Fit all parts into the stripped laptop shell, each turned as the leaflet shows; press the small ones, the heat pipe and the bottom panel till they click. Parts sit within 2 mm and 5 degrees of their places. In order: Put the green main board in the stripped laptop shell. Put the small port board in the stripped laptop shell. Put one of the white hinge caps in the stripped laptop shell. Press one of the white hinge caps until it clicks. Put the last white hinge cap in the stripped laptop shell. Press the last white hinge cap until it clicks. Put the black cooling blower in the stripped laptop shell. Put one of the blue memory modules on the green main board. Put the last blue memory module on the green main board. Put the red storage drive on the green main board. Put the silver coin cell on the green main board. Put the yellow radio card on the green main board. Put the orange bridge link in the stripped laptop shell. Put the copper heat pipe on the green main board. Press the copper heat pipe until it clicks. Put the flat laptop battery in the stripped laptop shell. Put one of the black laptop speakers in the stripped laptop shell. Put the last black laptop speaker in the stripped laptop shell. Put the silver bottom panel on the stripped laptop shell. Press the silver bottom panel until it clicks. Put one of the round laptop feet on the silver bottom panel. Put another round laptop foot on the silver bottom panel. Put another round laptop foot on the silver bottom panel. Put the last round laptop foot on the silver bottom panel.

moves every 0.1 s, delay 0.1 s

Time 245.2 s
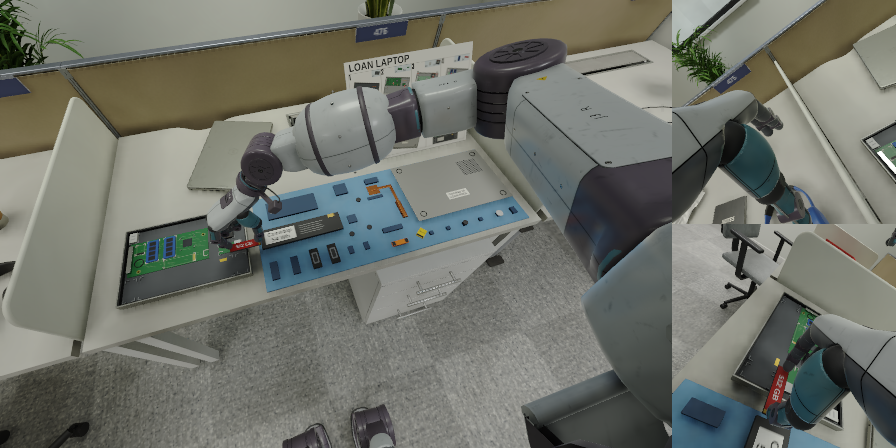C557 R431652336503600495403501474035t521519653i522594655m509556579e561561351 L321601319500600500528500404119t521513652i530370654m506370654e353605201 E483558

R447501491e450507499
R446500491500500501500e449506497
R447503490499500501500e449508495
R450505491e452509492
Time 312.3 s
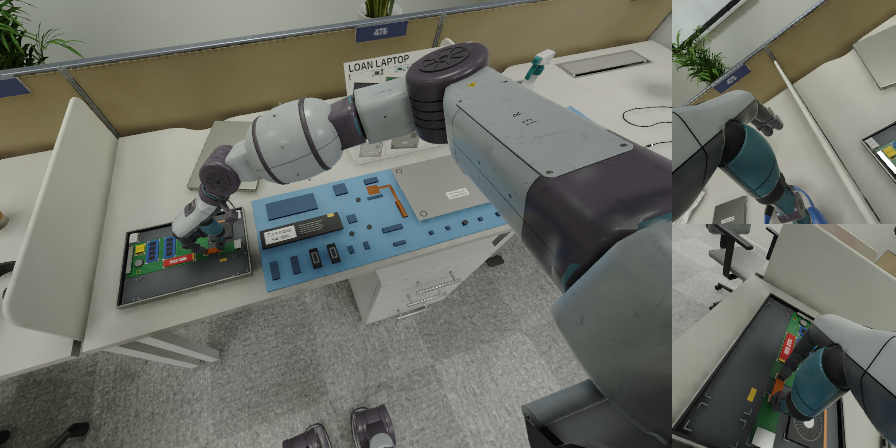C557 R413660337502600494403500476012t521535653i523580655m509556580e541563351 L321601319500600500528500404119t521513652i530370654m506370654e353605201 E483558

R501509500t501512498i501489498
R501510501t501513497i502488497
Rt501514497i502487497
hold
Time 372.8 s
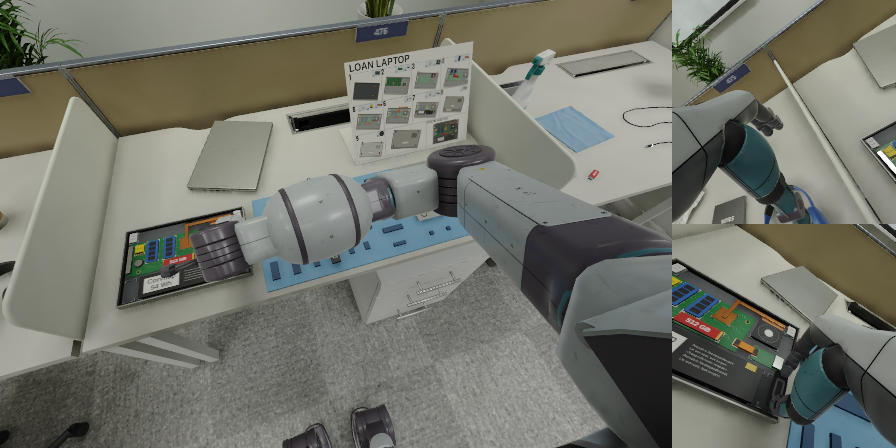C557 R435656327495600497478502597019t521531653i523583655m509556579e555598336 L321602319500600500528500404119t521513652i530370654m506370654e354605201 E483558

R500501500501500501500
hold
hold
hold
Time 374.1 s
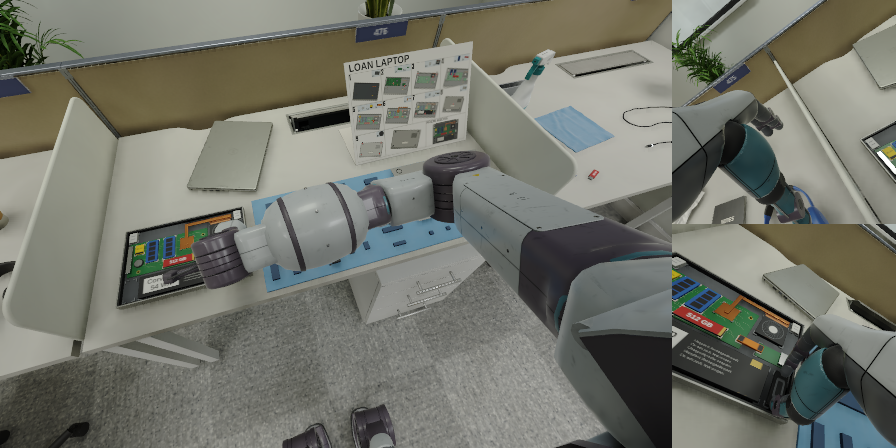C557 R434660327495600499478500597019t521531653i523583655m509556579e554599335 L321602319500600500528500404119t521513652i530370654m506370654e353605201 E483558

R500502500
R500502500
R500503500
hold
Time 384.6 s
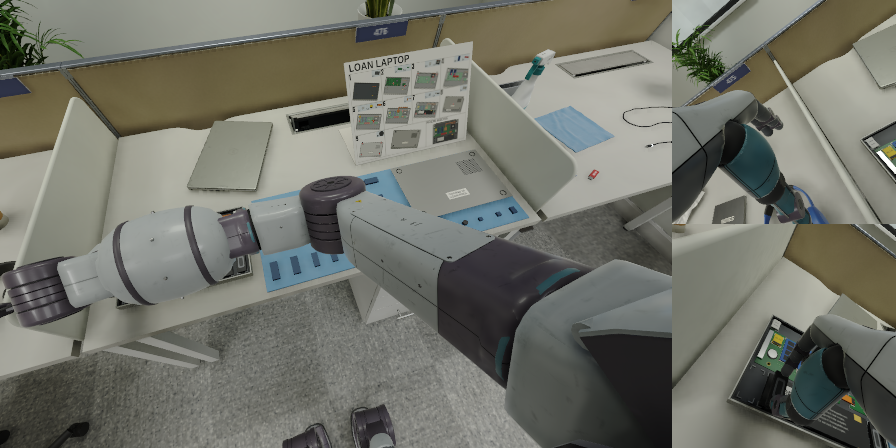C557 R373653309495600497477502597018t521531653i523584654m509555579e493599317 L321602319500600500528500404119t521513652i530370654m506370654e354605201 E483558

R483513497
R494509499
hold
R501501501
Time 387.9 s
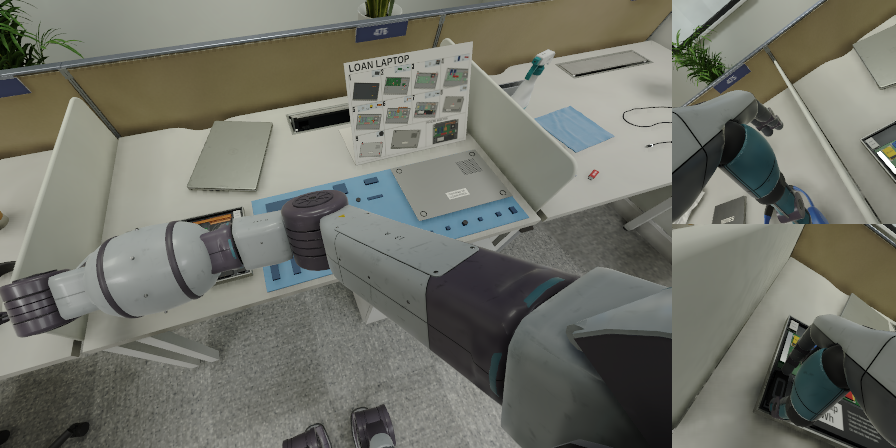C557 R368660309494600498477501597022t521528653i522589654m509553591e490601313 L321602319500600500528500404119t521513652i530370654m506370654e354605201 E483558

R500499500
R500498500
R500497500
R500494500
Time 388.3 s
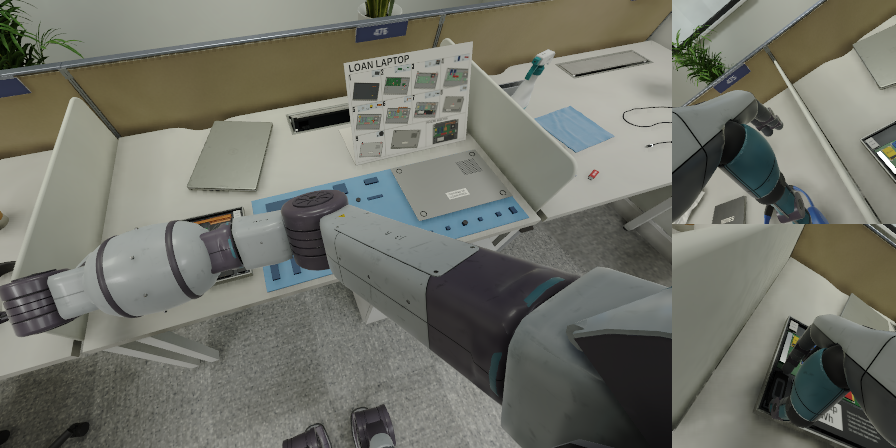C557 R368659309494600498477501597024t521527653i522589654m509554593e490601313 L321602319500600500528500404119t521513652i530370654m506370654e353605201 E483558

R501489501
R505484502
R510482504
R515482506
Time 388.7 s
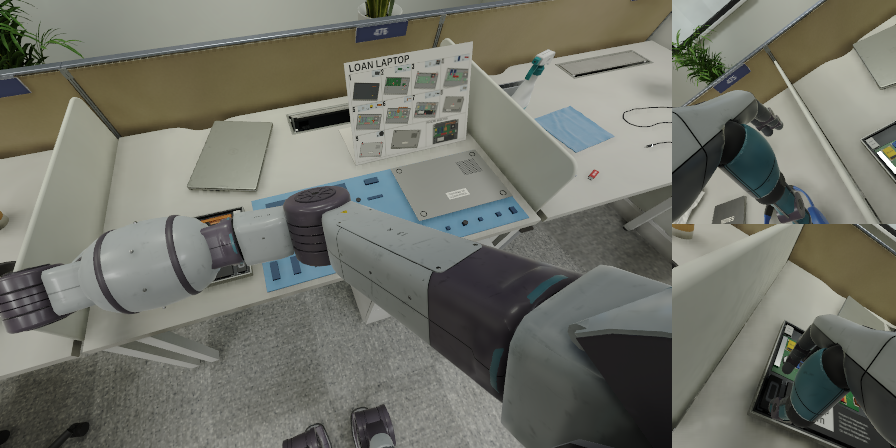C557 R370653309494600498477501597024t521527653i522589654m509554593e492600316 L321602319500600500528500404119t521513652i530370654m506370654e354605201 E483558

R517483507e515494515
R513489506
R505496502
hold
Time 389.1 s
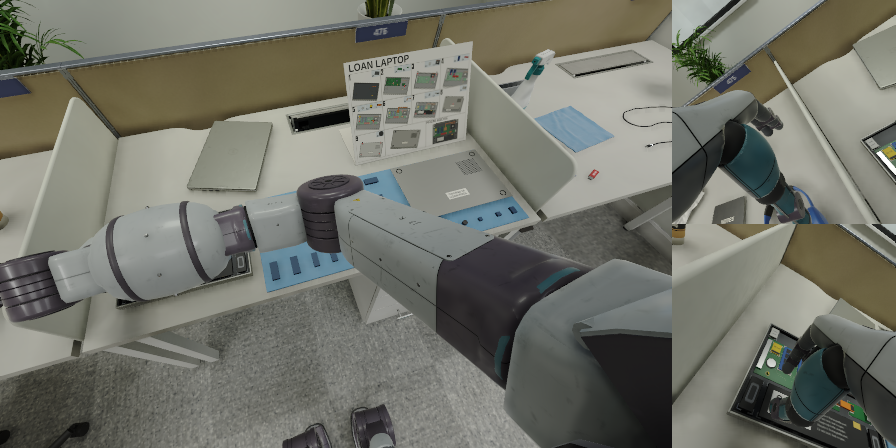C557 R375649311493600498477501597024t521527653i522589654m509554593e496598319 L321602319500600500528500404119t521513652i530370654m506370654e353605201 E483558

hold
hold
Li499500500m500506500
Li496500500m500535495
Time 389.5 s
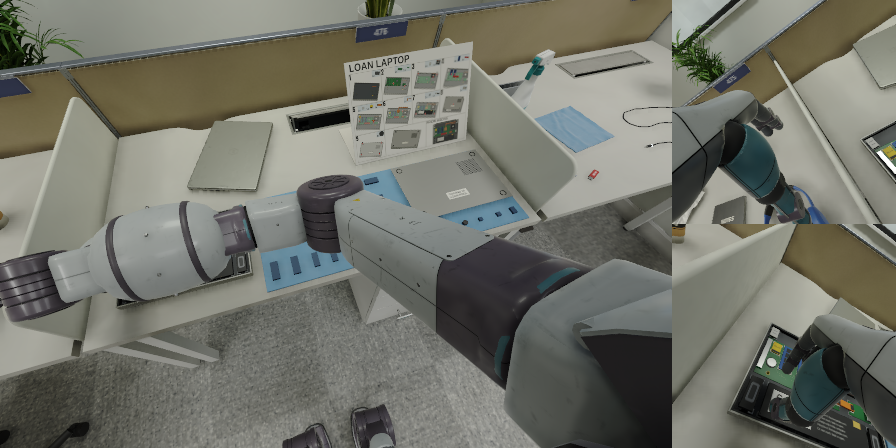C557 R375649311494600498477501597024t521527653i522589654m509554593e496598320 L321602319500600500528500404119t521514652i530370654m506371654e353605201 E483558

Li494500499m501565470
Li493500499m502561449
Lm503534448
Lm502511470
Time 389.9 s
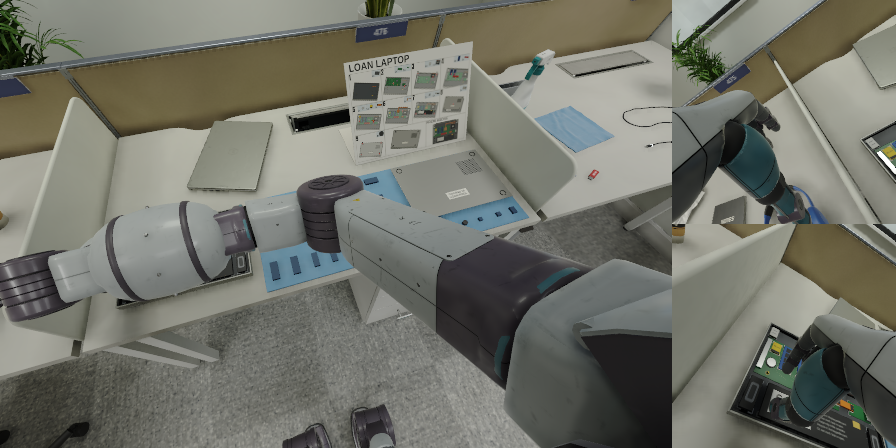C557 R375649311494600498477501597024t521527653i522589654m509554593e496598320 L321602319500600500528500404087t521514652i522371653m508443605e354605201 E483558

hold
Lm500501497
hold
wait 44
R514500505t500501500i499501500 L507510518t500499500i500508502
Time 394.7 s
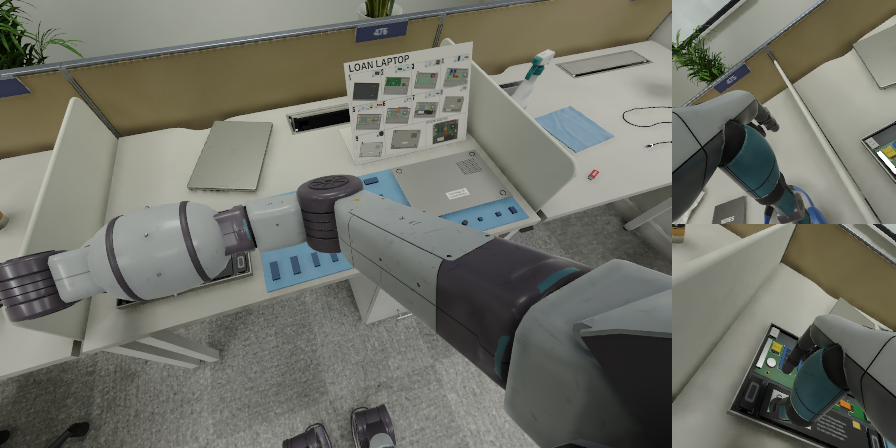C557 R375649311494600498477501597024t521527653i522589654m509554593e496598320 L321602319500600500528500404086t521514652i521371653m508446593e353605201 E483558

R529500510t500502500i500497500 L516520535t500496501i500512502
R543500516500500499500t500504500e538503519 L527524540499499501500t500493501i500513501
R549499519t501515497i502486497m500500497e544500521 L535520535t500491501i500511500
R552499519499500498500t500501500i500500501m499500500e548500521 L540517529t500490500i500510500
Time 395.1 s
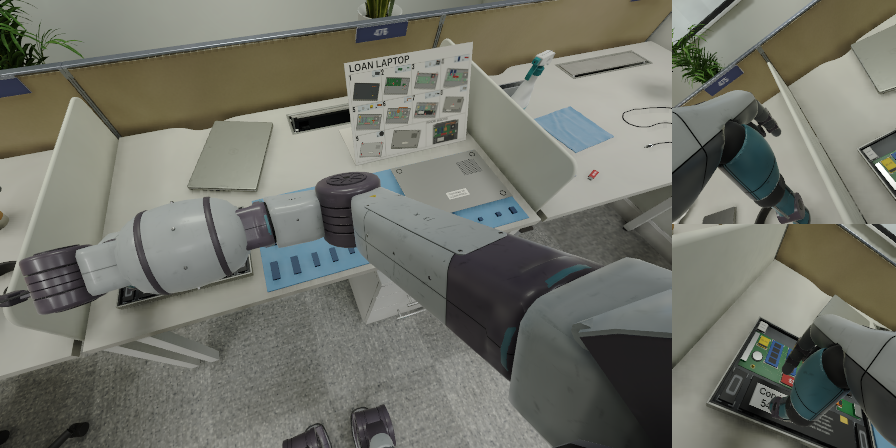C557 R388649316494600498477500597019t521530653i522586654m509554593e511599326 L329609332500600499529499404073t522508653i522385654m508446593e357609210 E483558

R553500517t500504500i500497500m499500500e550501518 L543516525500499501500t500489500i500510500
R554500518500500498500t499493502i499505502m500500502e551499517 L544516523t500489500i500510500
R554499519500501498500e551497515 L546515522t500489500i500510500
R554500519e552496512 L547515521499499500500t500489500i500510500
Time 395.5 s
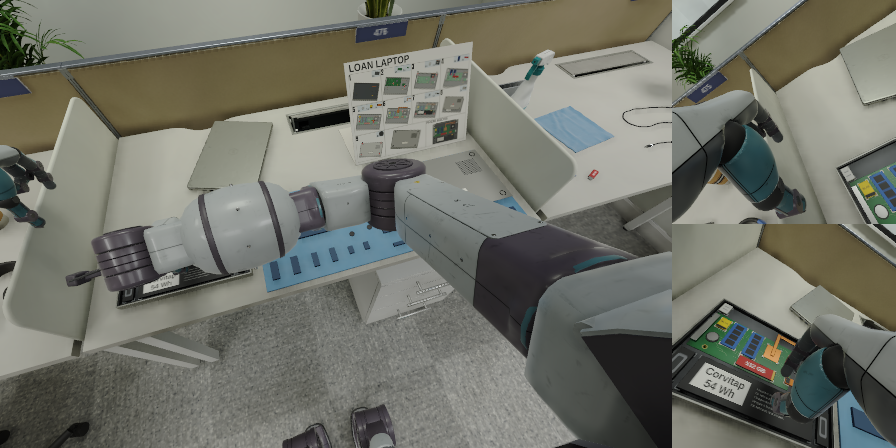C557 R411648324496600498478501597016t521533653i523585655m509554593e533599334 L347616343499600499530500405052t522494653i522398654m508446593e363615219 E483558

R554500519499500498500i500501500e553494510 L547513519t500489500i501511500
R554500519499500497500e554492508 L547512517499499501500t500489500i501511500
R554500519e553491506 L548512516t500490500i500504500
R553499519e554490504 L548511515t500490500i500504500
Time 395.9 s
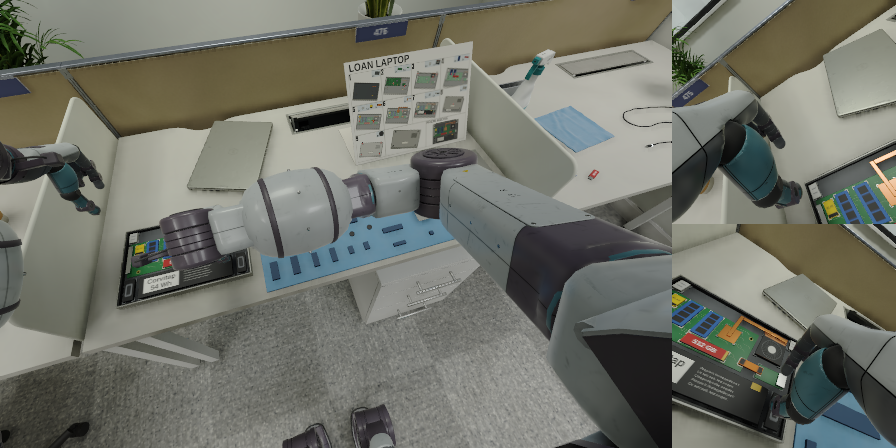C557 R434648331498600498478502598020t521530654i523586655m509554593e556596337 L367621350498600498531499405032t522481653i522411654m508446593e370621227 E483558

R554500519500500498500e555489501 L549512514499500500500t500502500i500501500
R554499519e554486498 L549511514499499500500t500494499i501511499m500500498
R553499519499501498500e555485496 L549510514t500499500i500501500m500500499
R554500518499501498500e554484493 L550510512499499501500t500495500i500499500
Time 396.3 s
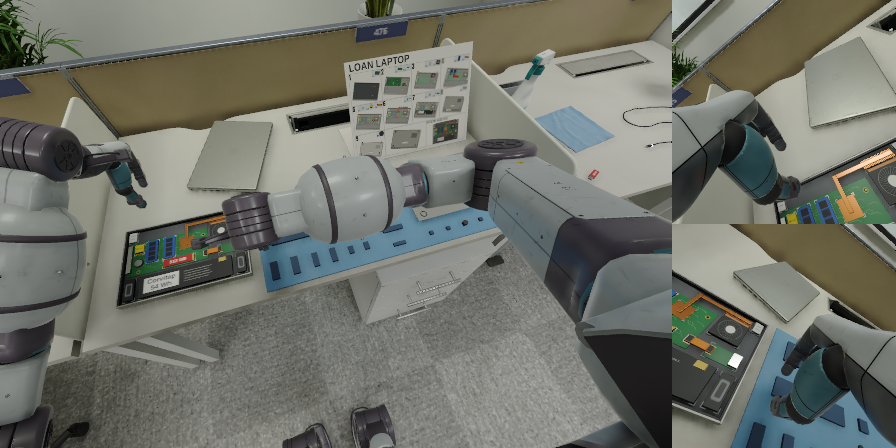C557 R457648339500600498478502598020t521530654i523586655m509554593e579591336 L388626356498600497532498405023t522475653i523417654m508446592e379626235 E483558

R553499518e554482491 L549509511t500499500i500498500m500500501
R553499519500500499500e554481488 L549509511t501488498i502512498m500500499
R554500519500500498500e553480486 L550510510499500500500t500499500i500499500m500500501
R554499519e551479483 L550508510499499500500t500498500i499500500
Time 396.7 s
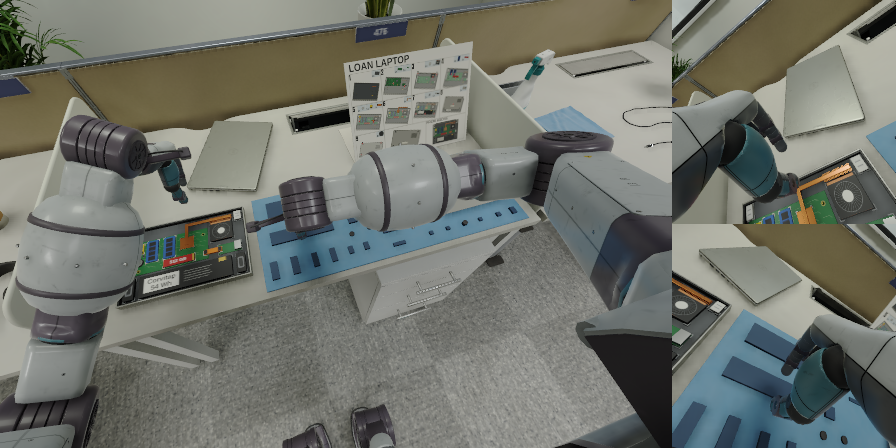C557 R479648347502600497479503598020t521530654i523586655m509554593e603583331 L409630361497600496533497406014t522467652i524421653m509446592e390631243 E483558

R553499519499501498500e550478481 L550509510499499501500t499503501i498493501m500500501
R553500519e548477479 L551509509499499501500
R553500519e547476476 L551508508
R554500518500500498500e544476475 L550507508
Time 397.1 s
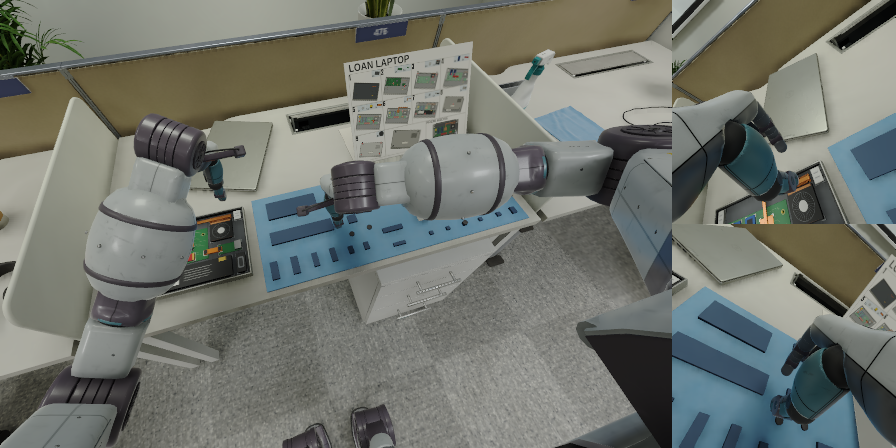C557 R502648355504600497480504598020t521530654i523586655m509554593e623574322 L430634364496600495534496406019t522470653i522414654m509446593e402634251 E483558

R554499518e541475474 L550506508499500501500
R553499518e538475472 L551508507499499501500
R554499519500501499500e535476471 L551508507e519497520
R554499519e532476472 L551506507500499500500e506489524
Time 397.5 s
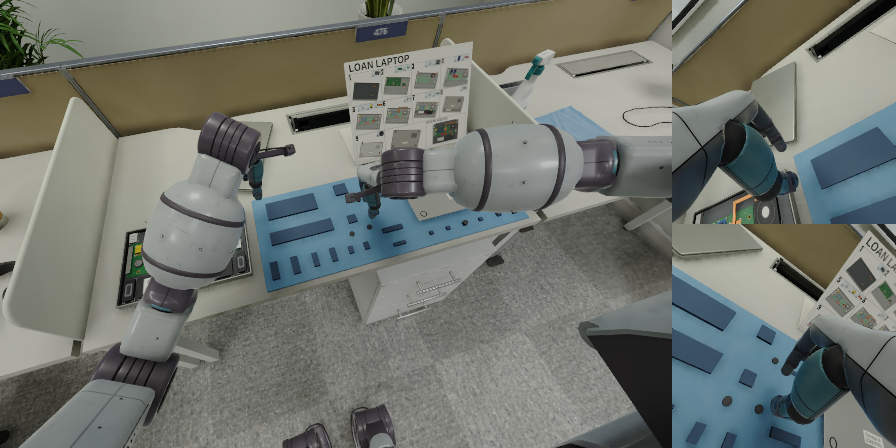C557 R525647363506600497480504598020t521530654i523586655m509554593e639563311 L452637367495600494535496407020t521470653i522414655m509446593e413635259 E483558

R553500519499500498500 L550506507499499500500e498482530
R553499519 L551506507e505483530
R553499519500500499500 L550506507499499500500e520491524
R554500518500501499500 L551507505e533498519
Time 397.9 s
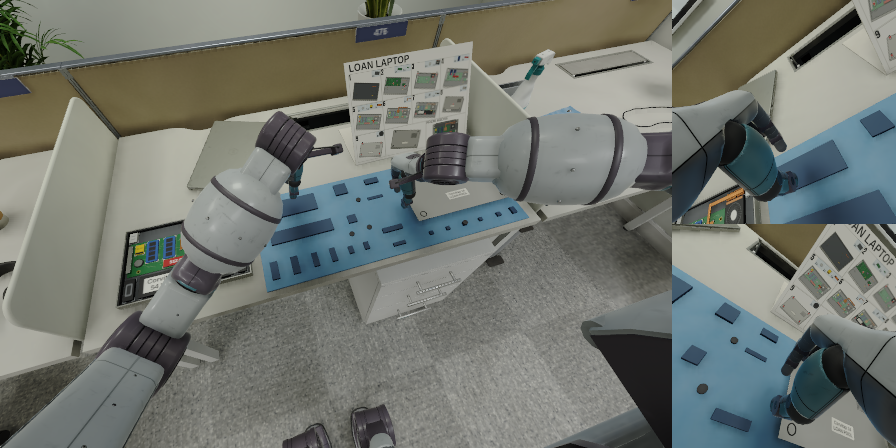C557 R548647371508600496480506598020t521530654i523586655m509554593e651554299 L473639370495600493536495407020t521470653i522414655m509446593e417629270 E483558

R554500519500501499500 L552504505
R554499519500501499500 L552504506500500500500
R554499519500500499500 L551504506499499500500
R554499519500500499500 L551504505e537493517
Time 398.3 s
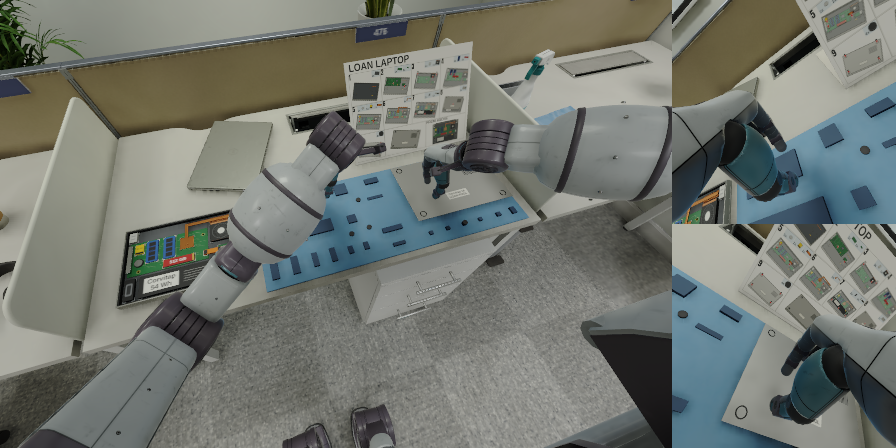C557 R571647379510599496481506598020t521530654i523586655m509554593e657547289 L495642372495600492537494407020t521470653i522414655m509446593e434628277 E483558

R554500519500501499500 L552504505e524483525
R553500519500501498500 L552504505500500501500e515474532
R553499519 L551504506e514468536
R553499519500500499500 L551506505499499500500e516466535
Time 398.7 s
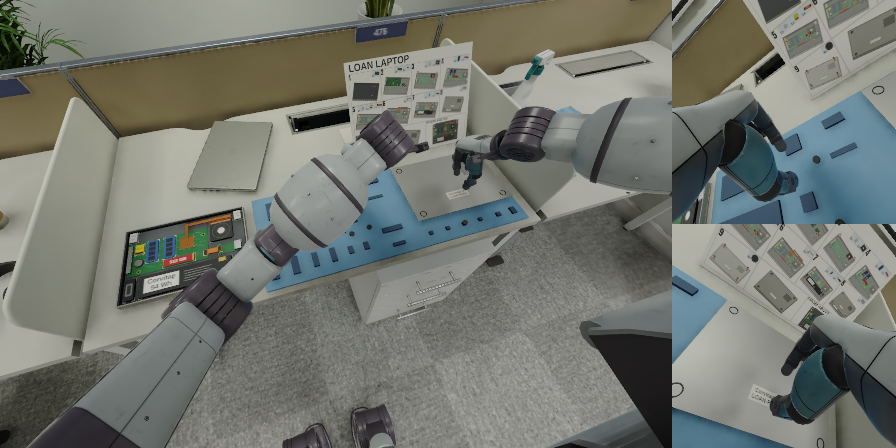C557 R593647387512599495482507598020t521530654i523586655m509554593e661542283 L517643374493599491538494408020t521470653i522414655m509446593e443619290 E483558

R554500518500500499500 L551506504e520464533
R553502518500500498500 L551507502e523464530
R553503518 L548509501500499499500e525464527
R547507516 L542513501e525469522
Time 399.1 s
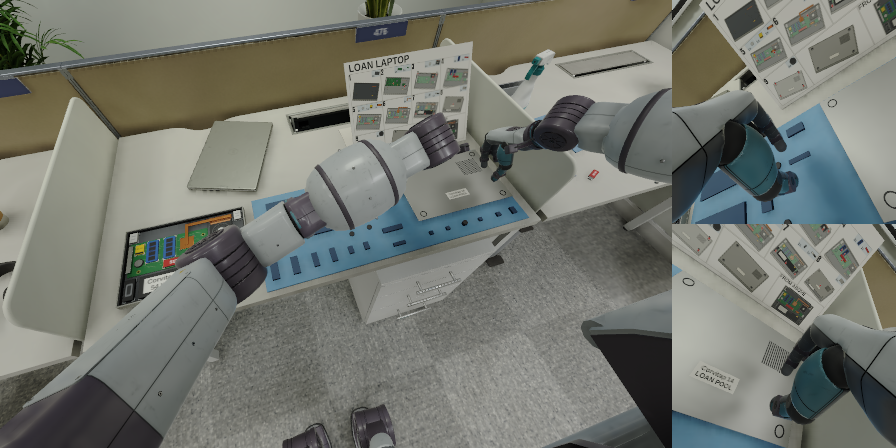C557 R616647394513599495482508598020t521530654i523586655m509554593e662540280 L538647375492599490539494408020t521470653i522414655m509446593e453603303 E483558

R539510514501501499500 L534514501499499499500e522474516
R523515509 L520516500e513482510
R510516504 L509515499e505493504
R502511500500500499500 L501510499
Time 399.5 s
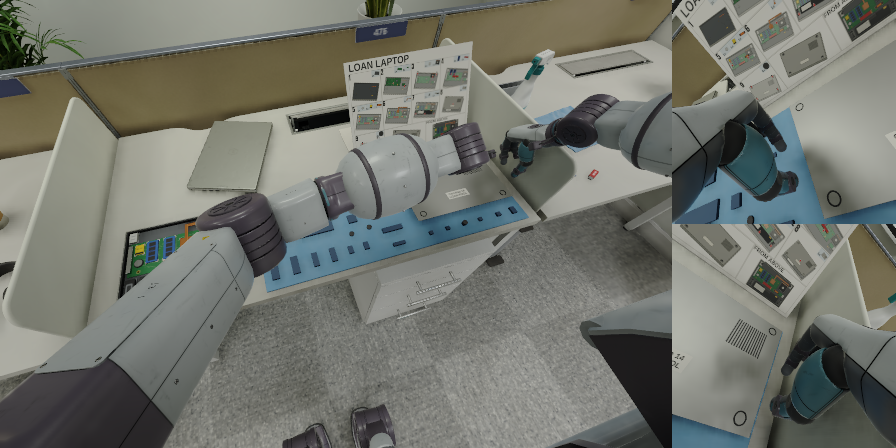C557 R630652399514599495483507598020t521530654i523586655m509554593e661542282 L550653375492599489541493409020t521470653i522414655m509446593e459595307 E483558

hold
hold
hold
R499506500 L503504498
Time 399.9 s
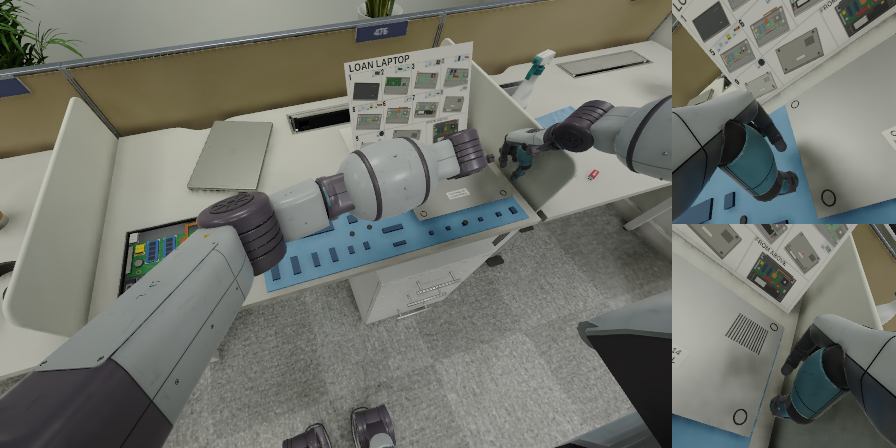C557 R630654399515599495483508598020t521530654i523586655m509554593e662542282 L550655375493599489540493409020t521470653i522414655m509446593e460596307 E483558

R498510500 L504508497501500500500
R498512500 L503511497
R499510500 L501510499
R500509499 L501508499
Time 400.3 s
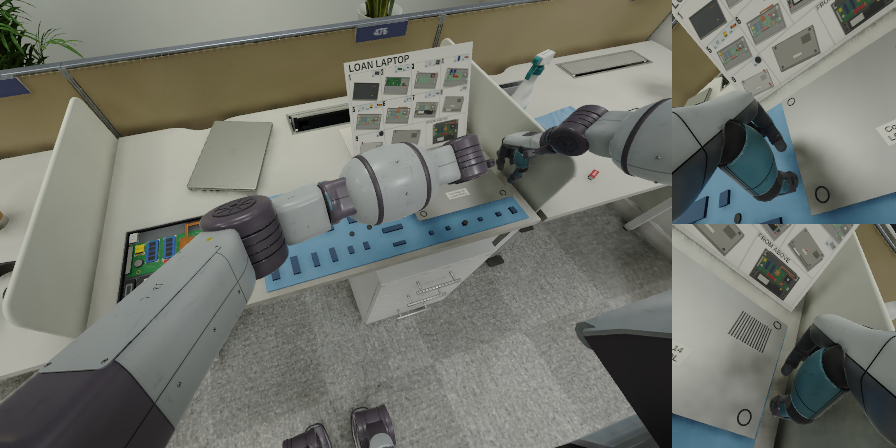C557 R630658399515599495483508598020t521530654i523586655m509554593e661544283 L551658374493599490540493409020t521470653i522414655m509446593e461598306 E483558

R500506499 L501506499
R500503500 L500503500
hold
hold
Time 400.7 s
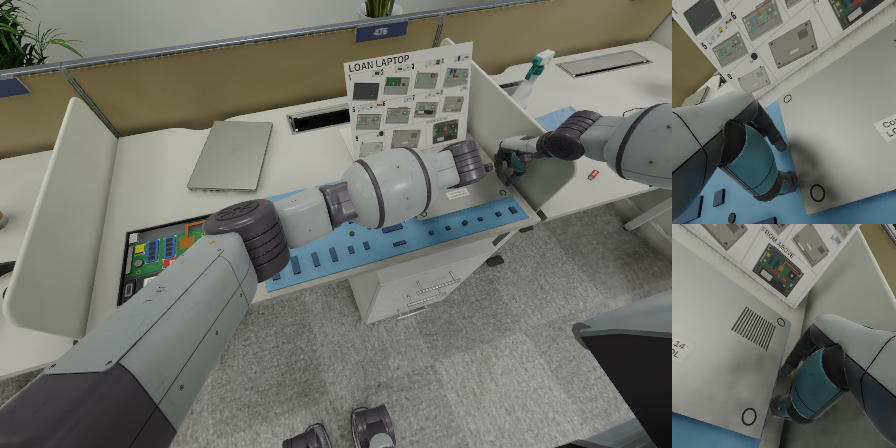C557 R630660399515599495483508598020t521530654i523586655m509554593e660544284 L552660374493599490540493409020t521470653i522414655m509446593e461598305 E483558

hold
hold
R498500499 L502501500
R496500499 L504501501
R495500498 L506500502
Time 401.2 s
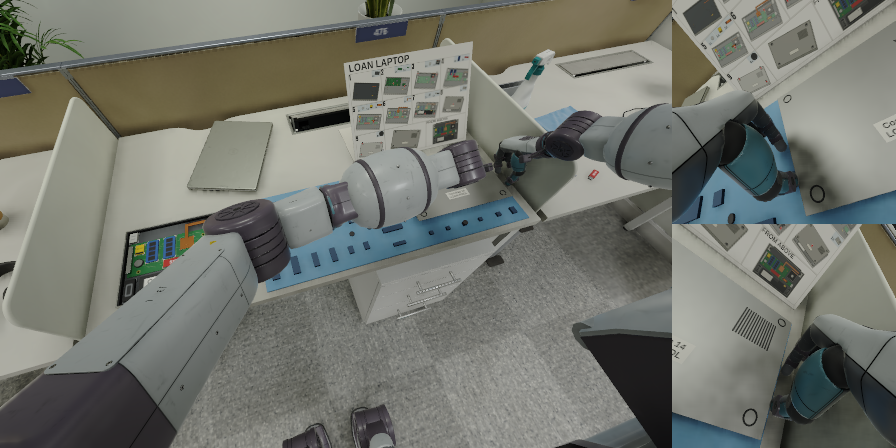C557 R629660399515599495483508598020t521530654i523586655m509554593e660544284 L552660374493599490540493409020t521470653i522414655m509446593e462598305 E483558

R495500498 L505499502
R495500498 L505500501
R494500499 L506500501
R493500499 L507500501
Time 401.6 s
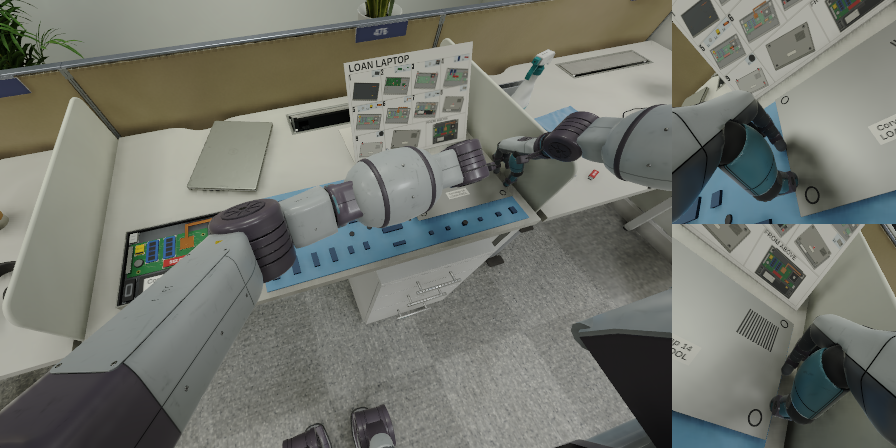C557 R628660398515599495484508598021t521530654i522589655m509554593e660544284 L554660375493599490541494409021t521470653i522412655m509446593e464598306 E483558

hold
Ri501495499 L505500501
Li501503500
Ri501494499 Li501504500
Ri501493499
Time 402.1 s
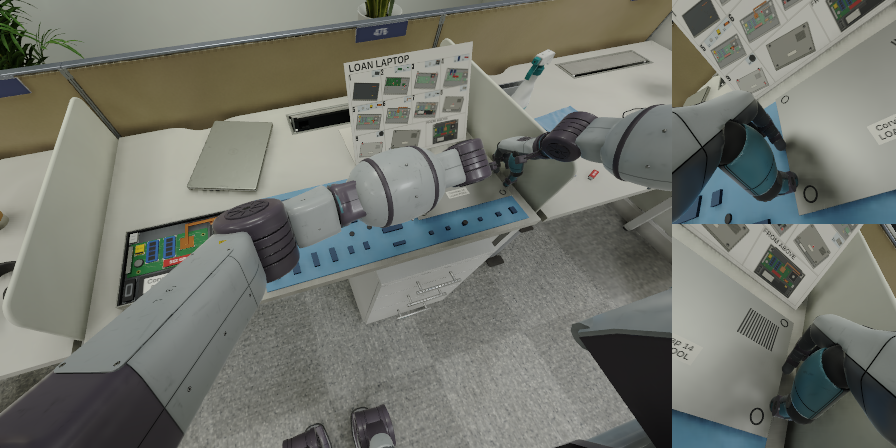C557 R628660398516599495485508599021t521530654i522588655m509554593e660545284 L554660375492599490542494409021t521470653i522412655m509446593e465598305 E483558

Ri501493498 Li501505499
Ri501492498
L504499500
R493495499i501493499 L504493500i501505499
R491489498i501493499 L503487500i501506499
R484486496i501493499 L496483497
R475488493 L487485493i501507499e476491508
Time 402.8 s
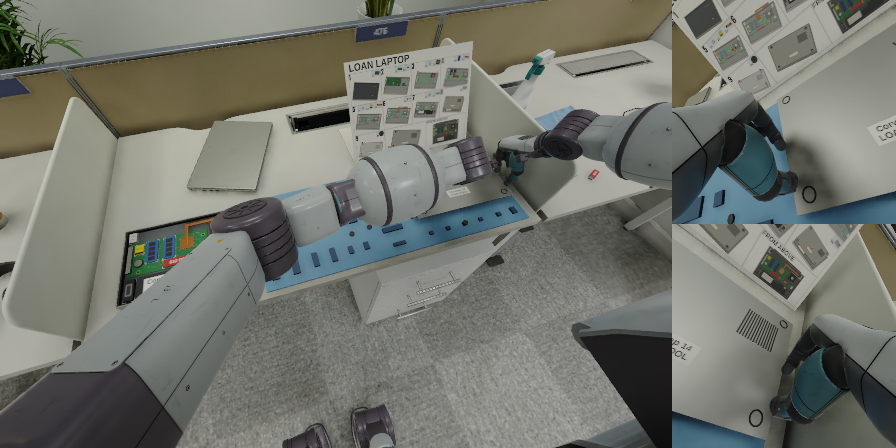C557 R627657398516599495485507599020t521530654i522587655m509554593e661543282 L553657375492599490542494409021t521470653i522412655m509446593e463597306 E483558

R466490490i501493499 L478488491e465487510
R459492489 L471490490i501507499e460492506
R453495486 L465493488i501508499e455501500
R448497484 L460494486e452504496
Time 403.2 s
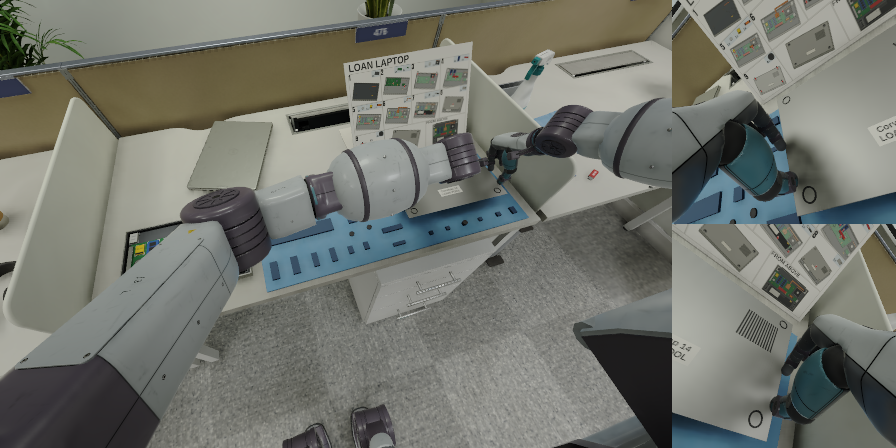C557 R615653394516599495485507599020t521530654i522586655m509554593e661543283 L541654371492599490542494409021t521470653i522412655m509446593e447595308 E483558

R445498483 L457495485e449504493
R444498482 L455496484e449503490
R443500481 L455498484500502499500i502508498e449502488
R443499482 L455497484e450500486
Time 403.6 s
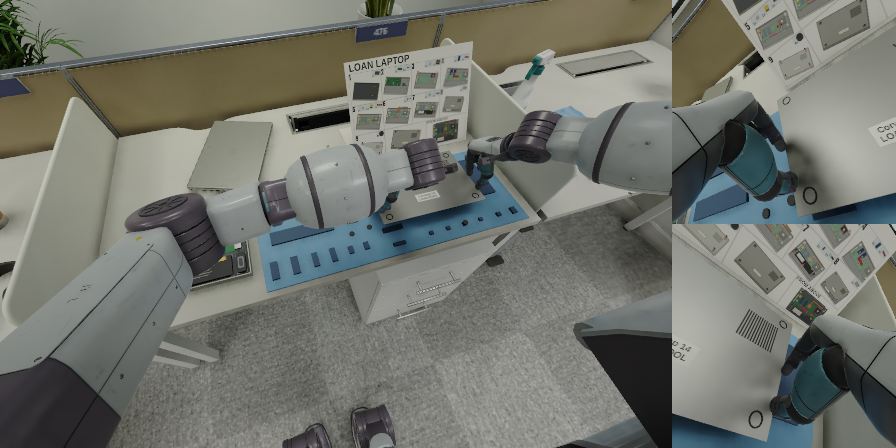C557 R595652387516599495485507599020t521530654i522586655m509554593e659546287 L521652365493599490542494409020t521470653i522413655m509446593e425596304 E483558

R443500482 L455498484e450500484
R443499482 L455498484e451498483
R443500481i501494499 L454498484i501506499e452497481
R443499481 L454497484e452495479
